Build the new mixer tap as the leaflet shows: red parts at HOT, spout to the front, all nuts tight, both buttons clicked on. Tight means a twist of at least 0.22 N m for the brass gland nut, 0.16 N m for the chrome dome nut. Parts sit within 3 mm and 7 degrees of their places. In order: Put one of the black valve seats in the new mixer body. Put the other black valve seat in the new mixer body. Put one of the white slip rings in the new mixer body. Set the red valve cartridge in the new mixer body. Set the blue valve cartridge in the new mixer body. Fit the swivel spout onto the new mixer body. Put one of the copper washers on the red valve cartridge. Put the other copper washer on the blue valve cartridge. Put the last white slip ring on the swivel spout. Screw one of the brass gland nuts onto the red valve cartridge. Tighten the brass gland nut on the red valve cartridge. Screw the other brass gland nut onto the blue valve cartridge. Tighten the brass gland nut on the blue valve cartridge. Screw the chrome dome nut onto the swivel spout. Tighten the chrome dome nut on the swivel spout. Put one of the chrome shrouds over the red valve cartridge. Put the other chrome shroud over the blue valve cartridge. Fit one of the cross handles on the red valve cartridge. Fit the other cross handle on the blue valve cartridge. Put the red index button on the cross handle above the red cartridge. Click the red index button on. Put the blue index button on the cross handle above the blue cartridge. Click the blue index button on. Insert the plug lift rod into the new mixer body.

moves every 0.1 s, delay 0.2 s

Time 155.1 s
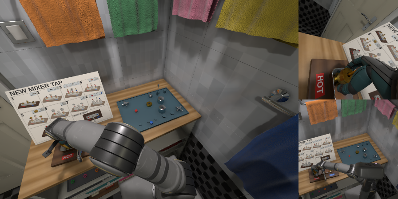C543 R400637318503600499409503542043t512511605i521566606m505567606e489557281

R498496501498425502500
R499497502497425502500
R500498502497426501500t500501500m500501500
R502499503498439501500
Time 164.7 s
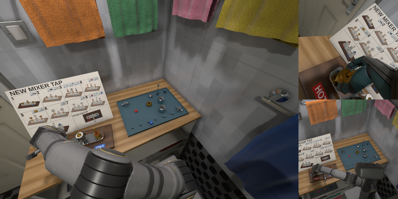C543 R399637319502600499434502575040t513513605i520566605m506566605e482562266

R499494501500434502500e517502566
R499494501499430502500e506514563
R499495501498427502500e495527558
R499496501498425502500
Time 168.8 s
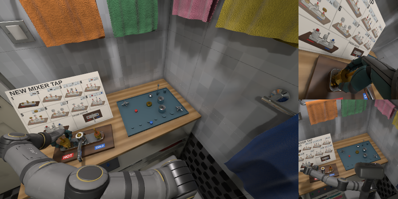C543 R399636319500600500528500596032t512516604i520561605m505561605e467583264

R500499500500467500500i500501500m500501500
R500499500500447500500t500499500i500502500m500502500
R501500500500433500500t500498500i500502500m500502500
R502501500500427500500t500497500i500503500m500503500
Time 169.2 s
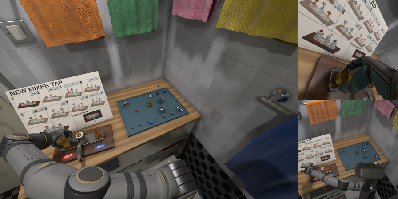C543 R399636319500600500516500599036t512514605i520563606m505563606e469580262

R502501500500427501500m500502499
R501500500500428501500i500501500
R500498500500431501500t501500500
R500496501501434501500
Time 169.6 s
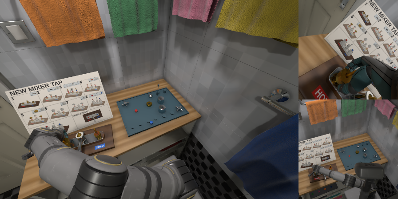C543 R399637319502600499436502576041t512512605i520566606m505566605e485560271

R500495501500434502500
R500494502499431502500m501499501
R499495502498427502500e497525561
R499495502498425502500e485537553
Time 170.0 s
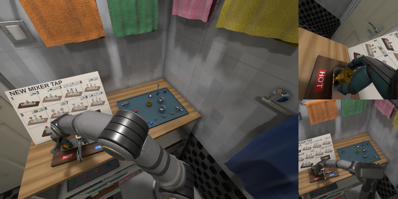C543 R400637318503600501401503513042t513512605i520566606m505567605e491558293

R499497501497425502500m500499500
R500498502498426501500t500501500
R501500503498441501500
R502500503499463500500
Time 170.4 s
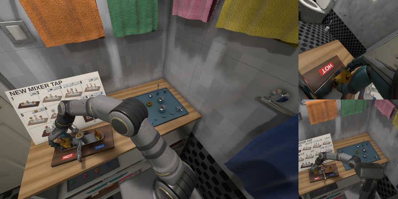C543 R399636318501600501423501436042t513512605i520566606m506566606e485571308

hold
hold
hold
hold
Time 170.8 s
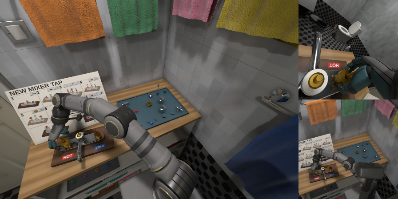C543 R399636318500600501456501410041t513512605i520566606m506565606e478582310

hold
Ri500499500m500499500
R501500500500501500500t500505500i500494500m500494500
R501499500500505500500
R501499500500516500500t500505500i500494500m500494500
R501499501500530500500t500501500i500498500m500498500
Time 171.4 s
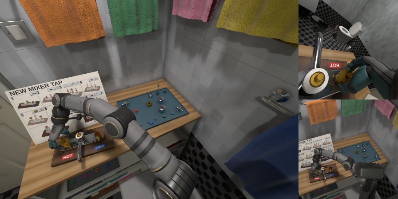C543 R399636318500600501455501411035t513514605i520562606m506562606e479581310

R501499501500546500500t501510498i499495499m499495498
R501499501500559500500t502520495i499491497m499490496
R502499501500566501500t503527493i498488497m499487495
R502499501500569501500
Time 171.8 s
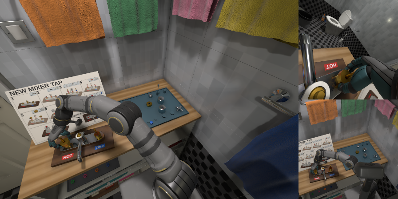C543 R399636318501600500423501436033t512515605i520560605m505561606e486569307

R502500501500568501500t503526493i498488497m500487496
R502500501500567500500
R502500501500566500500t503524493i499487497m500486495
R502500500500565500500
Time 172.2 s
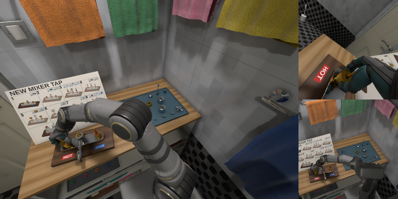C543 R399636318501600500400501507032t512517604i520561605m505562606e492558293

R502500500500565500500e474514426
R502499500501567500500
R501499500502568500500
R501498500503570499500
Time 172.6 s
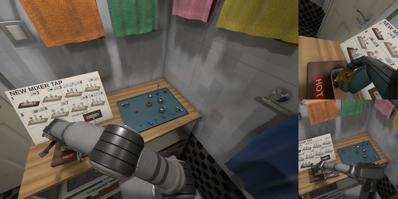C543 R399636319500600497430502571032t513517604i521561606m506562605e485560271

R501498500502570499500
R501499500502569499500
R502499499501554499500
R502499499501533499500
